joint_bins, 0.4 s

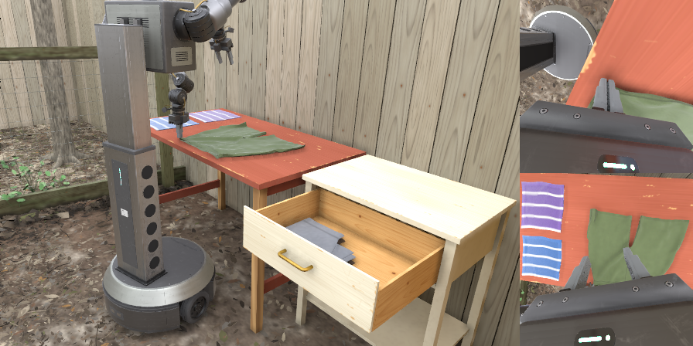R joints 120 3 -110 117 -69 -4 19, 500 -36 1212, 42 2 -91, 6 -100 0, 60. L joints 64 13 -123 108 -60 -36 96, 302 122 829, 1 0 -100, 100 4 1, 2. Torso joints 907. Base. Camera -1158 -1394 1422, 77 52 -36, 57 -82 3

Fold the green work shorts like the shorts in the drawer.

128 129 128 129 128 128 128 139 129 116 130 117 124 136 118 0 128 128 128 142
